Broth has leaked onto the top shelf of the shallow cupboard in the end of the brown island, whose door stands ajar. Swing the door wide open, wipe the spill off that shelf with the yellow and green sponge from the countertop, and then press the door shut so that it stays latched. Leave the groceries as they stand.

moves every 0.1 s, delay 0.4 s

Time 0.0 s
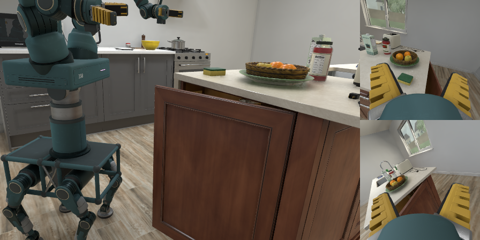C518 R461488442600507496494525403087e375411464 L493474590574507434433501425087e400408630

hold
R500502500 L500502500
R500508500e500508500 L500508500e500508500
R500516500e499517501 L500516500e499517500
R500524500e500523500 L500523500e500523500
R500527500e503525497 L500527500e504524501
R500526500e503524497 L500527500e504523501
R500523500e501522499 L500523500e501522500
R500521500e500521500 L500521500e500521500
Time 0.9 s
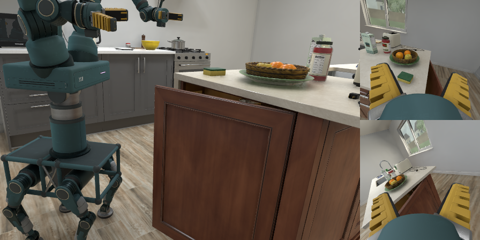C518 R461494442600507496494525403087e376417463 L493480590574507434433501425087e401413630

R500520500e500521500 L500520500e500521500
R500521500e500521500 L500521500e500521500
R500520500e500521501 L500521500e500521500
R500518500e497520503 L500518500e497520499
R500511500e495515505 L500511500e494516499
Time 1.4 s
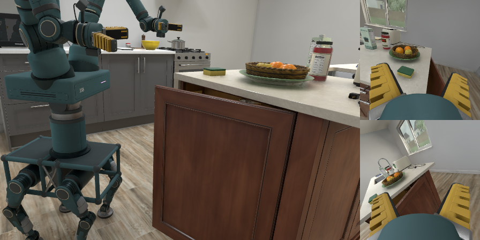C518 R460507442600507496494525403087e377429462 L493493590574507434433501425087e402425630

hold
hold
hold
hold
hold
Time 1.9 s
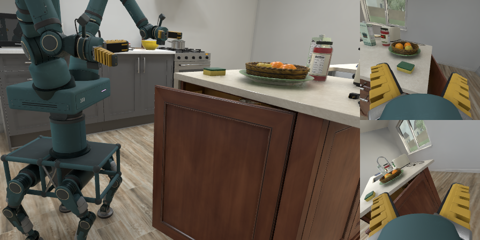C518 R460514442600507496494525403087e375437464 L493500590574507434433501425087e400434630

R505502506500498503496
R511505513501496506484
R519508523502493510500
R524512531502491513472
R527513537501490516500
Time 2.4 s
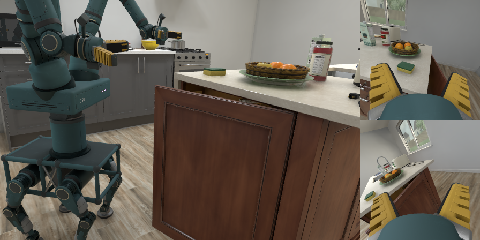C518 R461514442600508497495525403087e376437464 L493500590574507434433501425087e400434630

R526514540501490517482
R525513541500491516500
R524513543499491516484
R524513546497491517500
R522513548496491517483
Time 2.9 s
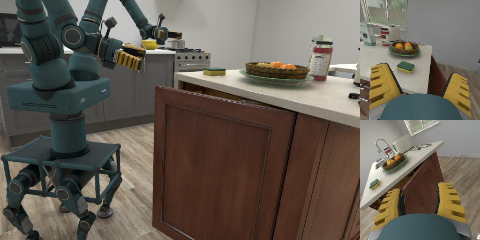C518 R474520458594531512503528404049e380436465 L493500590574507434433501425087e400434630

R520512550495492517500
R518511550495492517487
R515509549494493515500
R513508545493494513500
R511507545492495513492
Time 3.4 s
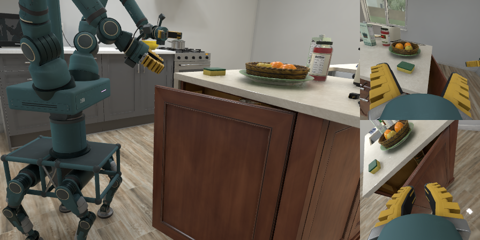C518 R487527482578558524510526404020e390438467 L493500590574507434433501425087e400434630

R510507549491495514500
R509508556490494514500
R506509558488494514500
R504513554488495513500
R502518547488497511500
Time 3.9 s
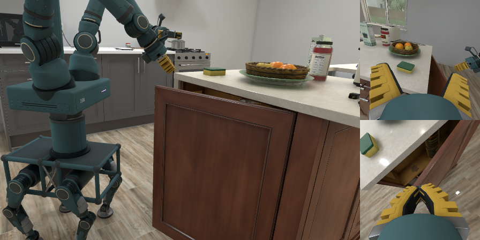C518 R494531506557579523515518403000e404444465 L493500590574507434433501425087e400434630

R501527538490498508500
R500535524494498504500e530519520
R500539510497499502500
R500538502
R500530501
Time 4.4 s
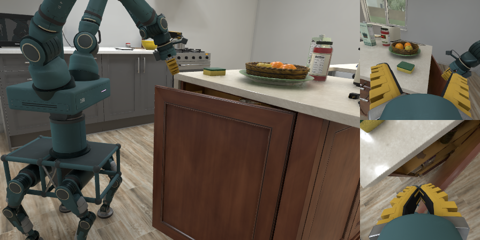C518 R497539533537593510520502402000e426452478 L493500590574507434433501425087e400434630

R499520501
R499510499
R500504499
hold
hold
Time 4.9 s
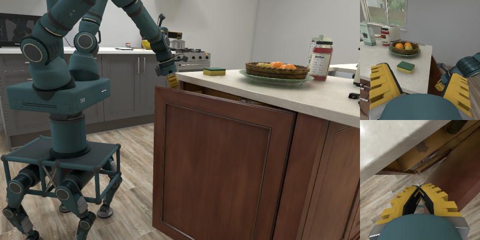C518 R497556536535593507521500402000e435460482 L493500590574507434433501425087e400434630

hold
R497500495500501500500
R493500490500502500500
R488500482500503500500
R483500476500504500500
